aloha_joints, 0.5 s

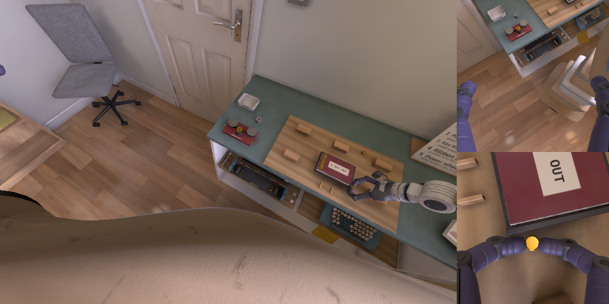R joints 6 48 1 60 -70 -9 92, 332 -461 14, 31 40 -87, 79 -62 0, 11, tips 0 -15 129, 0 13 130. L joints 77 122 -12 140 -62 67 -164, 175 326 524, 40 -50 -76, -80 -60 -2, 126, tips 0 75 146, 0 -74 147. Torso joints 598. Base. Head 8 62. Camera 77 9 669, 46 7 -88, 15 -99 0
[1.346, 2.130, -0.208, 2.448, -1.081, 1.172, -2.864, 1.00, 0.000, 0.075, 0.146, 0.000, -0.074, 0.147, 0.097, 0.832, 0.016, 1.045, -1.220, -0.159, 1.613, 0.09, 0.000, -0.015, 0.129, 0.000, 0.013, 0.130, 0.598, 0.000, 0.000, 0.000, 0.147, 1.085]

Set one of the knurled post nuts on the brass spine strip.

[1.341, 2.131, -0.202, 2.445, -1.082, 1.174, -2.865, 1.00, 0.000, 0.075, 0.146, 0.000, -0.074, 0.147, -0.048, 0.911, 0.119, 1.393, -1.248, -0.210, 1.983, 0.00, 0.000, -0.013, 0.129, 0.000, 0.010, 0.129, 0.597, 0.000, 0.000, 0.000, 0.148, 1.085]
